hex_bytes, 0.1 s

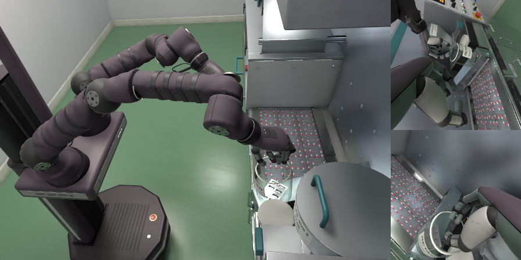R 156 621 497, 13 99 1, 98 -13 16, 24, tips 15 22 139, 24 62 140, 6 61 140, -9 32 70, -22 32 62. L 62 599 748, 59 81 4, -22 11 97, 11, tips 16 -23 121, 16 -62 123, 6 -35 79, -9 -33 70, -22 -32 62. Camera 1822, -6 70 71, 100 9 0

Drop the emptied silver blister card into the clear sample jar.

7E876772E823809800C93800800800800800800800800800800800800800800800800800800800800800E74800800800800800800800800800800800800800800800
